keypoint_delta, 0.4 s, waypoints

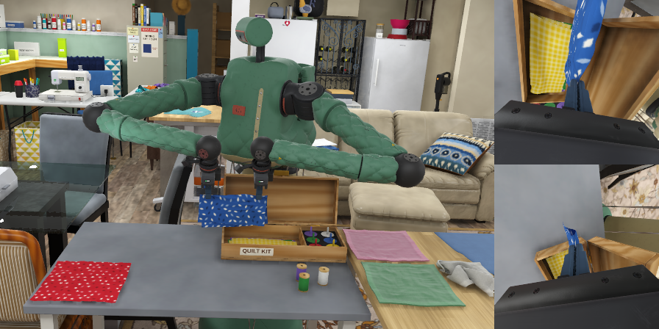R -116 628 1746, -1 95 32, -2 -32 95, 2. L 72 625 1751, -1 95 32, -3 -32 95, 2. Base. Camera 836, 1 28 96, 100 -5 0

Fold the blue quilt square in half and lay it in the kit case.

R570500509500502498500498506 L570500509500501498500499506 B500500500
